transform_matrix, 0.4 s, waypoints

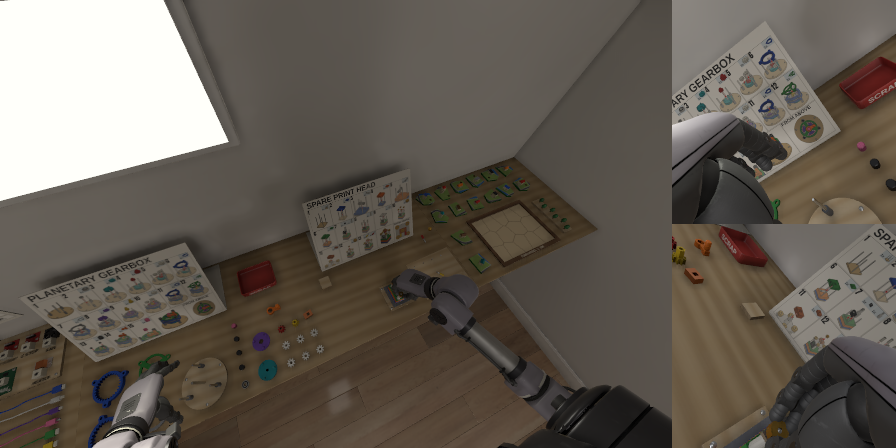R 318 -334 105, -1 0 -100, 92 40 -1, 10, tips 14 36 124, 22 61 125, 5 60 125, -12 41 58, -27 38 53. L 369 319 220, 0 0 -100, -100 0 0, 96, tips 15 12 123, 26 -105 124, 5 -106 125, -16 -106 122, -40 -102 103. Base. Head -28 58. Camera 221 -32 910, 47 -25 -85, -47 -88 0
right matrix: -0.398 0.917 -0.013 0.318 0.917 0.398 0.003 -0.334 0.008 -0.011 -1.000 0.105; gripper: 0.010; thumb: 0.014 0.036 0.124; index: 0.022 0.061 0.125; middle: 0.005 0.060 0.125; ring: -0.012 0.041 0.058; little: -0.027 0.038 0.053
left matrix: 0.000 -1.000 -0.001 0.369 -1.000 0.000 -0.001 0.319 0.001 0.001 -1.000 0.220; gripper: 0.096; thumb: 0.015 0.012 0.123; index: 0.026 -0.105 0.124; middle: 0.005 -0.106 0.125; ring: -0.016 -0.106 0.122; little: -0.040 -0.102 0.103
base: 0.000 0.000 0.000
head: -0.488 1.013

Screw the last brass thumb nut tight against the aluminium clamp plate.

right matrix: 0.027 1.000 -0.001 0.320 1.000 -0.027 0.004 -0.332 0.004 -0.002 -1.000 0.104; gripper: 0.000; thumb: 0.017 0.048 0.120; index: 0.022 0.056 0.123; middle: 0.005 0.055 0.123; ring: -0.012 0.042 0.056; little: -0.027 0.039 0.052
left matrix: 0.000 -1.000 0.000 0.369 -1.000 0.000 0.000 0.320 0.000 0.000 -1.000 0.220
head: -0.482 1.014
